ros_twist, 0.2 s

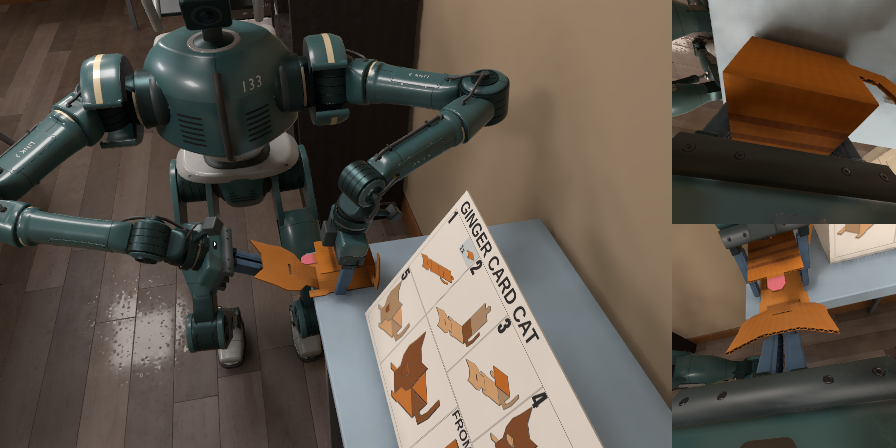R 383 44 52, -1 86 -50, 100 1 0, 5. L 381 173 15, 0 -22 -98, 100 0 0, 79. Base. Camera 1077 67 799, -72 11 -68, 17 99 -2

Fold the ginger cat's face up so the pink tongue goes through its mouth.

right_twist: {linear: {x: -0.002, y: 0.072, z: 0.058}, angular: {x: 0.00, y: 0.00, z: 0.00}}
right_gripper: {position: 0.007}
left_twist: {linear: {x: 0.000, y: -0.001, z: -0.005}, angular: {x: 0.00, y: 0.00, z: 0.00}}
left_gripper: {position: 0.077}
cmd_vel: {linear: {x: 0.000, y: 0.000}, angular: {z: 0.00}}
